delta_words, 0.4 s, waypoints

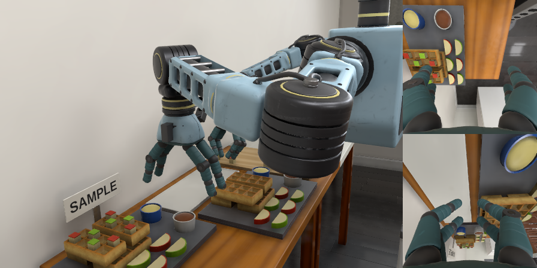R 58 373 1070, -21 93 -32, 84 0 -55, 26, tips 19 -21 131, 19 21 131, -19 21 131, -19 -21 131. L -47 279 652, 0 100 0, 86 0 -51, 112, tips 19 72 127, 19 -72 128, -19 -73 128, -19 72 127. Base. Camera 1331, -1 28 96, 100 4 0

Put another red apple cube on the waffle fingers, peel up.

R right 26 down 32 away 153 cw 3t500500500i500500500m500500500r500500500 L right 0 tipaway 0i500500500m500500501r500499500 B500500500
